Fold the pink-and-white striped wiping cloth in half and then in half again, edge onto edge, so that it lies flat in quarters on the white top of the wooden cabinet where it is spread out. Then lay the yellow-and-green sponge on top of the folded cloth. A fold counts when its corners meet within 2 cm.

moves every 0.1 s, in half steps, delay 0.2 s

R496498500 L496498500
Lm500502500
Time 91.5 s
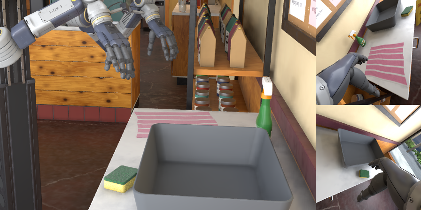C518 R471586586500600500564500423096t515488623i521606624m504606625r487607622l472604602e387570586 L502597705500600500436500577096t515512623i521394624m504394625r487393622l472396602e453602766

Li498500500m500519499r500511501l500502501
Li496500500m500544485r500542494l502524507
Li495500500m501555462r502563467l506554496
Lm502541456r503551448l507561468
Li498500500m502518469l505539455
Lm501504487l501511465
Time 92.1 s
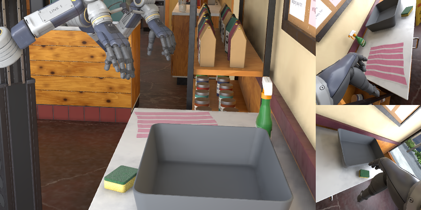C518 R471586586500600500564500423096t515488623i521606624m504606625r487607622l472604602e387570586 L502597705500600500436500577076t515512623i517395624m505447599r488450603l476437606e453602766

Lm500501494l500499484
Lm500500495r500499495l500499494
Rm500498500 Ll501500497
Ri498500500m500481499r500489501l500498501
Ri496500500m500456485r500458494l502476507
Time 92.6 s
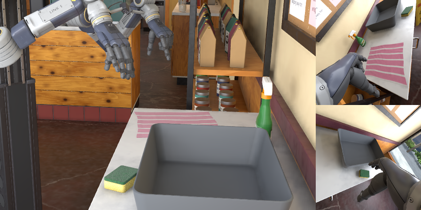C518 R471586586500600500564500423096t515488623i521606624m504606625r487607622l472604602e387570586 L502597705500600500436500577072t515512623i515394624m506456575r490460568l478461561e453602766

Ri495500500m502445462r502437467l506446496
Rm502459456r503449447l507439468
Ri498500500m502482469r502477457l505461455
Rl501488464
Rm500499494r500500496l500500486
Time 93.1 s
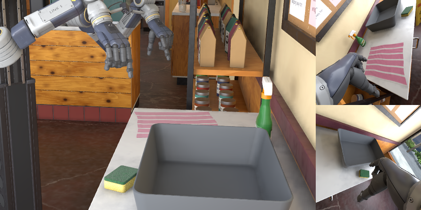C518 R471586586500600500564500423072t515488623i516604624m506545585r490540580l478541587e387570586 L502597705500600500436500577072t515512623i515394624m506456574r490460566l479461560e453602766

Rm500500495r500500498l500502495
Rr500500498l500501497 Le507510489
Rr500500498 Le514524470
Rr500500498l501500498 Le519532458
Rr500500498l501500499 Le521532454
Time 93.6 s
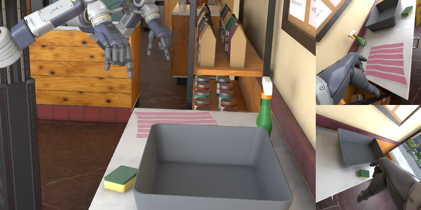C518 R471586586500600500564500423072t515488623i516605624m506544574r490540569l478539561e387570586 L502597705500600500436500577072t515512623i515394624m506456574r490460566l479461560e454602765

R499500503t500505501i500495501r500501498 L494504499t500495501i500505501e512528462
R501500509t500512501i500489501 L483520499t500488501i500511501e485524483
R501500516t500512501i500487501 L469538496t500488501i500512501e454524502
R503502524t500513500i500487500 L458554493t500487500i500514500e427528512
R509504530t500512500i500487500 L452568490t500488500i500514500e409534502
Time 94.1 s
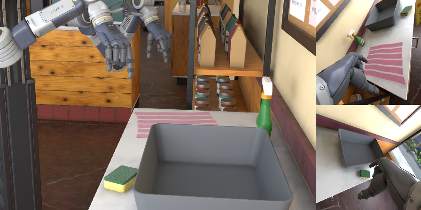C518 R472586587500600500564500423059t515496624i516597625m506544574r490540567l479539559e387570586 L500600704500600500436500577059t515504624i516403625m506456574r490460566l479461560e455611756

R516508534t500513500i500487500 L452580487t500487500i500513500
R523508537t500513500i500488500 L457582484t500487500i500512500
R529510539t500510500i500495500 L465578482t500490500i500505500
R529512536t500502500i500496500 L473570483t500497500i500504500
R525512534t500502500 L484554486t500498500e445532395
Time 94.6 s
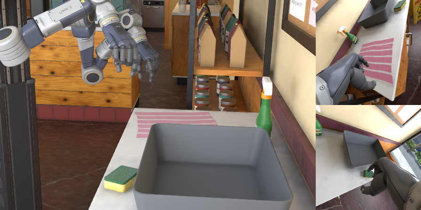C518 R477588596500600500564500423030t515515624i516577625m506544574r490540566l479539559e392570590 L489621701500600500436500577030t515485624i516423625m506456574r490460566l479461560e430624749

R523510530t500499500 L493542488t500501500e463518417
R534514536499498498500t500507499i500493499m500500499r500500498l500500499 L504542488t500494499i500507499m500500499r500500498l500499498e472506458
R548522548502494499500t500503500i500498500m501500500r500500499l501500500 L518550484t500497500i500502500m500500501r500500499l500500499e479496504
R559530558503490498500t500509499i500492499m500500498r500500498l500500499 L533550485t500491499i500508499m500500498r500500498l500500498e497500499
R562536558503484498500t500498501i499503501m500500501r500500501l500500501 L545540486t500502501i500497501m500500501r500500501l500500501e523512439
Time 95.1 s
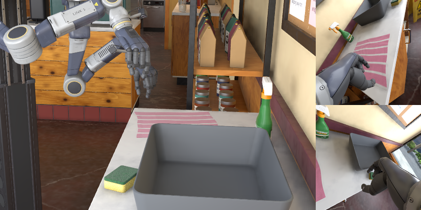C518 R486592606500600500565500424023t515520624i516572625m506543574r490540566l479539559e400569598 L488635697500600500436500577023t515480624i516428625m506456573r490460565l479461559e415631726

R553534547503482498500t500497500 L547526488t500503500e540514363
R538528531503486498500 L533514489e547500340
R528524523503488498500 L528504492i499498500e549490378
R529528532505484497500 L534500493502506499500e559482412
R535534542505480497500 L545496501502512499500
